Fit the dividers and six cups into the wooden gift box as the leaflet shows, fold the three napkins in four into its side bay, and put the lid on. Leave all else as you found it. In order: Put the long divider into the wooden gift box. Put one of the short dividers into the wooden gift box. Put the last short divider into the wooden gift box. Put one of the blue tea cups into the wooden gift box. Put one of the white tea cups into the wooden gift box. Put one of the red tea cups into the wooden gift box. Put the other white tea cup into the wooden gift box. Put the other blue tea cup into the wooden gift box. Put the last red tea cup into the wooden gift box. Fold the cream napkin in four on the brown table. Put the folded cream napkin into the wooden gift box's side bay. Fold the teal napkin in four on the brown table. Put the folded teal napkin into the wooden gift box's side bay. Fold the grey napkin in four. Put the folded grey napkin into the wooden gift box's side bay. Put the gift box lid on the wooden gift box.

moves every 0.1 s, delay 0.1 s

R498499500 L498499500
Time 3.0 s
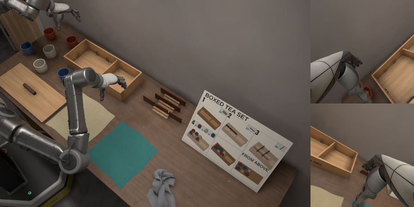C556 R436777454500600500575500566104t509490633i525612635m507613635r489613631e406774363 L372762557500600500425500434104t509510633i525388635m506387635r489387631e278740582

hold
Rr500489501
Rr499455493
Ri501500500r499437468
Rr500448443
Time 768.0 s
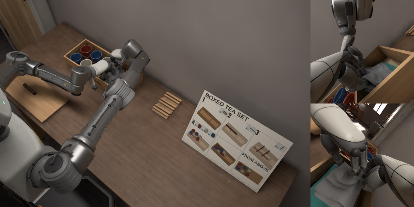C556 R437802513499600501421498561001t518545632i524563635m507562634r489558632e453734415 L427800501516592537434537435018t516467634i525432636m506432635r489431632e316765488

R499501497t500508497 L496494494e500495502
R498501497t500508497 L496493493
R498501497t500508497 L496492493
R498501497t500508497 L496492493
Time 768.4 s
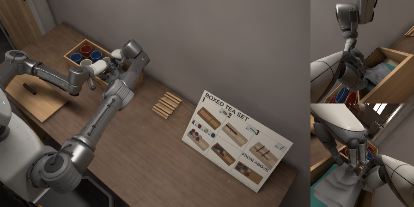C556 R436803514498600501421498561001t518545632i524563635m507562634r489558632e451736416 L425798499516592537434537435018t516467634i525432636m506432635r489431632e315763489

R499501497t500508497 L496492493
R498501496t500508497 L496492493
R498501496t500508497e495507502 L496492493
R499500497t500508497e493509501 L496491494501500499500
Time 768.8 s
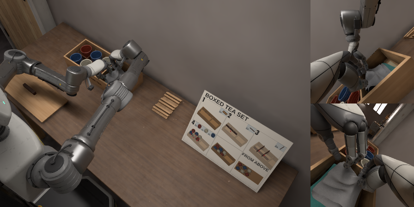C556 R436804514499600501421498561001t518545632i524563635m507562634r489558632e450738416 L423795496516592537434538435018t516467634i525432636m506432635r489431632e314762489

R498500496t500508497 L496491494
R499500496t500508497 L497491494502500498500
Rt500508497 L497491494503500498500
R499499495t500508497 L497491494503500498500
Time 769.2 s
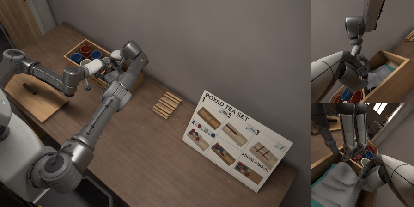C556 R436805514498600501421498561001t518545632i524563635m507562634r489558632e449739416 L422791494519590539435541436018t516467634i525432636m506432635r489431632e313762489

Rt500508497 L497491495502501498500
Rt500508497 L497491495502501498500
Rt500508497 L496491494502500498500
Rt500508497 L497491494503500498500
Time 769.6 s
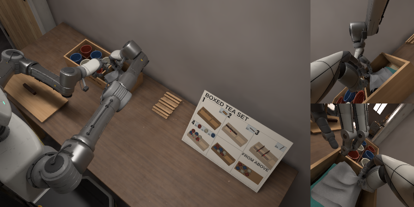C556 R436805514499600501421498561001t518545632i524563635m507562634r489558632e449738416 L420787493522588542436545438018t516467634i525432636m506432635r489431632e311762489

Rt500508497 L498491495e498496502
Rt500508497 L498492495502500499500e499495502
Rt500508497 L498493495502500498500
Rt500508497 L498495496
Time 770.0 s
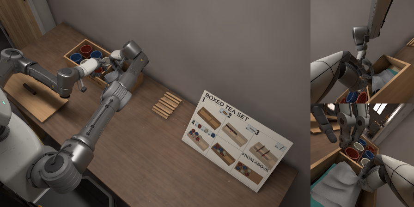C556 R436805514499600501421498561001t518545632i524563635m507562634r489558632e449739416 L419784491524586545437549439018t516467634i525432636m506432635r489431632e311761489

Rt500508497 L498496498501500500500
Rt500508497
Rt500508497
Rt500508497 L501499498
Rt500508497
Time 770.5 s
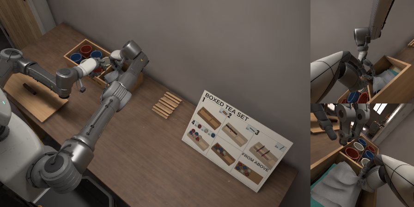C556 R436805514499600501421498561001t518545632i524563635m507562634r489558632e449739416 L419783491524586545437549440018t516467634i525432636m506432635r489431632e310761489

Rt500508497
Rt500508497
Rt500508497
Rt500508497
Rt500508497
Rt500508497
Rt500508497
Rt500508497
Rt500507497
Rt499501499i500498499m499501500r500504500
R499499496t498490501i500506500m500507500r500509500
R500499495t497484502i501511501m500511501r500514500e496511500
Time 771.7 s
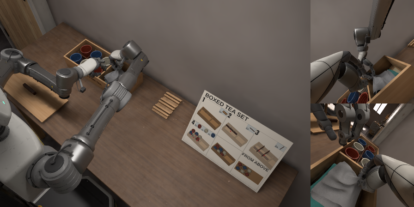C556 R436805514499600501421498561005t517542632i524563634m506564634r489562631e449739416 L419783491524586545437549440018t516467634i525432636m506432635r489431632e311761489

R500499494t497484502i501511501r500510500e497512500
R501498494t498491501r500507500e497510499
R501497494i500502500m500505501e497508499
R500496493
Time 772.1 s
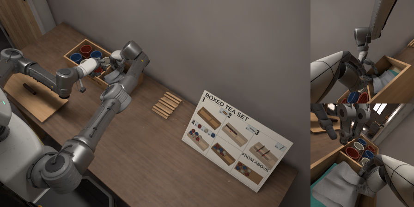C556 R436805514498600501421498561030t515527634i525574635m507573635r489574632e449742416 L419783491524586545437549440018t516467634i525432636m506432635r489431632e311761489

R501495494m500503500
R501493495
R500493496m500499500
R500493496
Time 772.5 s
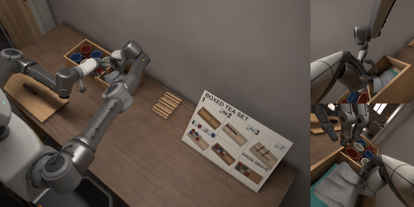C556 R437803513499600501421498561031t515527634i525574635m507575635r489574632e451739415 L419783491524586545437549440018t516467634i525432636m506432635r489431632e311761489

R499493495
R499490495
R500488496
R500487497
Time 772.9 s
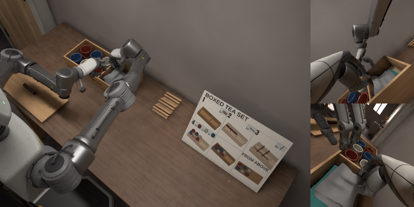C556 R437800513499600501421498561031t515527634i525574635m507574636r489574632e454735415 L419783491524586545437549440018t516467634i525432636m506432635r489431632e311761489

R499487496
R500486495
R501486495
R501486495
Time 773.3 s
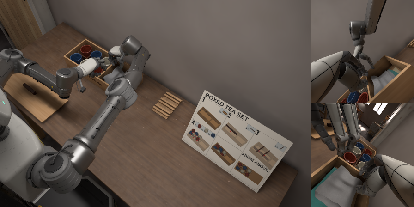C556 R437794512499600501421498561031t515527634i525574635m507574636r489574632e457730414 L419783491524586545437549440018t516467634i525432636m506432635r489431632e311761489

R501487495
R502486495
R502487494
R501487494
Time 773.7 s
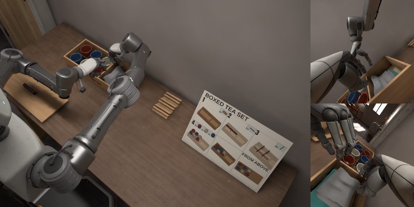C556 R438789511499600501421498561031t515527634i525574635m507574636r489574632e460726413 L419783491524586545437549440018t516467634i525432636m506432635r489431632e311761489

R502487494
R502487495
R501487495
R502487495
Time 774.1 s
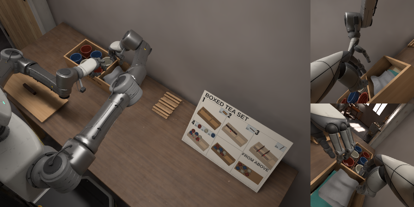C556 R439783510499600501421498561031t515527634i525574635m507574636r489574632e462721412 L419783491524586545437549440018t516467634i525432636m506432635r489431632e310761489

R502489495
R501491495
R501494496
R500497497
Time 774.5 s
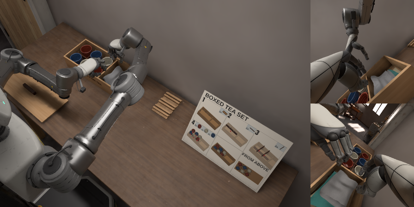C556 R439780509499600501421498561031t515527634i525574635m507574636r489574632e464718411 L419783491524586545437549440018t516467634i525432636m506432635r489431632e310761489

hold
hold
R500499498
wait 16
R500502498501500501500t500503500i500498500m500497500r500497500 L497499500t500502500i500497499m500497500r500497500
R499505499502500503500t501506500i500496500m500495500r500495500 L493499501499500500500t499506500i500494499m500494500r500494500
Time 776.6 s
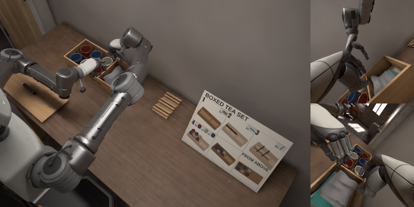C556 R439781509498600502421498561030t515528634i525574635m507573636r489574632e464719411 L418783491524586545437549440019t516467634i525432636m506431635r489431632e310761489

R498510499503500504500i500496500m500494500r500494500 L489499502498500500500t499509500i500491500m500491500r500491500
R498514500504500505500t501505500i500495500m500494500r500494500 L486498503498500501500t498510500i500490500m500490500r500490500
R498516501505500507500t501504500i500495500m500494500r500494500 L484498504497499501500t498510500i500490500m500490500r500490500
R498517501506500508500t501504500i500495500m500494500r500494500 L483499504497499501500
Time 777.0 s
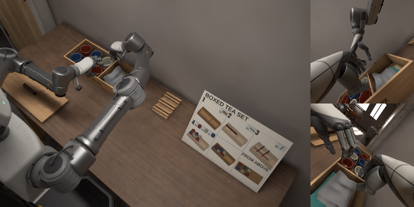C556 R438787511490599507422488561016t516534634i525568635m507565636r489566632e465726409 L413783493523588542437547438043t514479634i525420635m506419635r489419632e303758489

R498518501506500507500t501504500i500495500m500495500 L483499505497499501500
R498518501506500507500t501504500i500495500 L483498505497500501500e480487499
R497518501506500507500t500502499i500499499m500499499r500499500 L482499504497500501500e479486499
R497518501506501507500t501507498i499497499m500498499 L482499504497499500500e479487498
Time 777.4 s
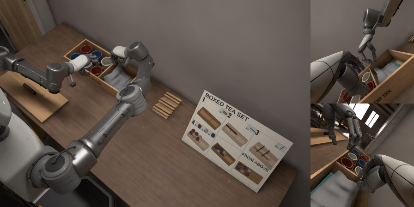C556 R437795512480597515423474559006t517539634i525562635m507560635r489562632e466737408 L405783495522590538437543435049t513482634i525416635m506416635r489416632e294754488

R497519501t500499500i500501500m500500499 L483498505497499500500e481488497
R497518500502500502500t500503500i500498500m500499500 L483498505497499501500
R496516500t500507498i499495499m500498499 L482499505497499501500
R496515500t501512496i499493498m500497499 L482499504497499501500
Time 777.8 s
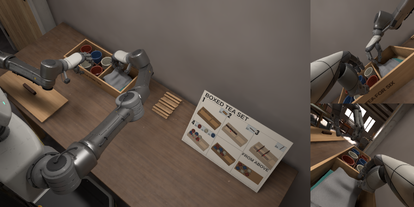C556 R435803514475595519425469558000t517543633i525560635m507559635r489561632e462746408 L397783498521592534437539433049t513482634i525416635m506416635r489416632e285748487

R498511499500500499500t500510496i499494498 L482498504497499501500
R498508498t499494502i501503501m500502501 L482498505497500501500
R499505498m500503501 L482499505497500501500
R498505498m500503501 L483498505497499501500
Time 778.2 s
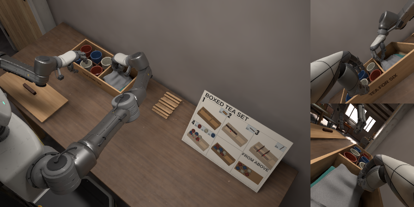C556 R434808515476595519425469558001t517543633i525560635m507559635r489561632e458750410 L389783500519593530437535430049t513482634i525416635m506416635r489416632e276742484

R498505498 L483499504496499501500
R498505498 L483499504497499501500
R498506498 L482498505497499501500
R498506498 L482498505497500501500
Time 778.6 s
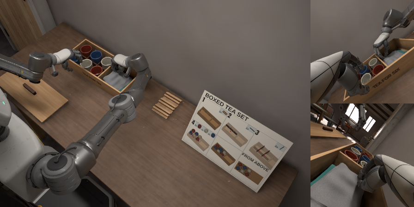C556 R434811515476595519425469558003t517541634i525561635m506559634r489561632e454753411 L380783503517595525438530428049t513482634i525416635m506416635r489416632e268735480

R497507497m500502501e479512505 L482498505497500501500
R497506497e480511504 L482499505497499501500
R496503497m500505502 L483499505497499500500
L485500505497499500500
